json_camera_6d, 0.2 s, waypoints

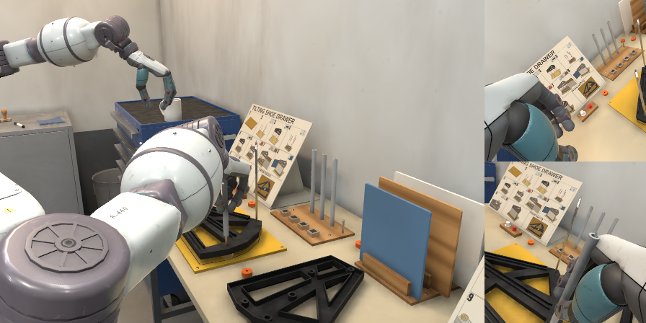R -40 101 1013, -11 84 53, 70 -32 64, 2, tips 22 46 153, 34 69 155, 9 68 155. L -273 -183 1352, 1 96 29, -98 7 -16, 22, tips 21 -37 153, 33 -79 155, 9 -80 155. Base. Camera 547, -1 -95 -30
{"right": {"position": [-0.040, 0.101, 1.013], "rotation": [-0.705, -0.443, 0.554, 0.701, -0.317, 0.639], "gripper": 0.002, "thumb": [0.022, 0.046, 0.153], "index": [0.034, 0.069, 0.155], "middle": [0.009, 0.068, 0.155]}, "left": {"position": [-0.273, -0.183, 1.352], "rotation": [0.175, 0.287, -0.942, -0.984, 0.065, -0.163], "gripper": 0.022, "thumb": [0.021, -0.037, 0.153], "index": [0.033, -0.079, 0.155], "middle": [0.009, -0.080, 0.155]}, "base": [0.000, 0.000, 0.000]}

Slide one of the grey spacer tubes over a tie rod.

{"right": {"position": [-0.040, 0.120, 1.019], "rotation": [-0.705, -0.442, 0.555, 0.702, -0.319, 0.637], "gripper": 0.000, "thumb": [0.023, 0.051, 0.151], "index": [0.033, 0.065, 0.154], "middle": [0.009, 0.067, 0.154]}, "left": {"position": [-0.272, -0.183, 1.352], "rotation": [0.175, 0.287, -0.942, -0.984, 0.065, -0.163], "gripper": 0.022, "thumb": [0.021, -0.037, 0.154], "index": [0.033, -0.079, 0.155], "middle": [0.009, -0.080, 0.155]}, "base": [0.000, 0.000, 0.000]}
